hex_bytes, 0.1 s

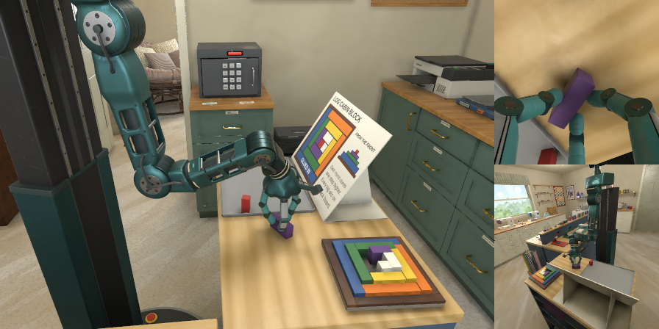R 89 549 735, 0 100 0, -82 0 -58, 30, tips 0 -27 153, 20 11 152, -16 10 153. Base. Camera 589, 0 46 89, 100 0 0

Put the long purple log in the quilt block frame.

800800800800800800E9980080C8007F37F37F9800800800800800800
